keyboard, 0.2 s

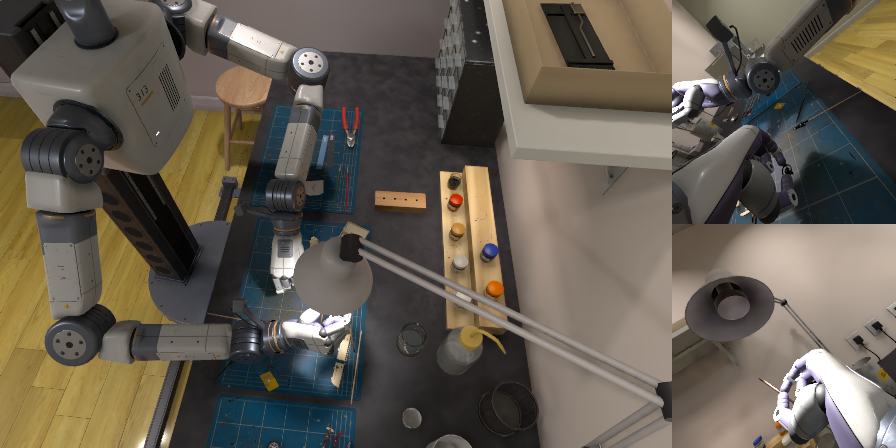R 25 759 308, 79 -5 61, 51 -49 -71, 0, tips 18 38 106, 19 52 107, 7 45 63, -10 43 56, -22 42 51. L -125 918 432, 1 100 -8, 0 8 100, 6, tips 18 -30 107, 18 -58 108, 6 -43 69, -10 -41 61, -22 -40 55. Base. Camera 958, 0 84 55, 100 0 0

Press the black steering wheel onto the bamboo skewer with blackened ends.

L> d11 r24 w17 k2 q1 l1 x6 ring 0 -1 -1
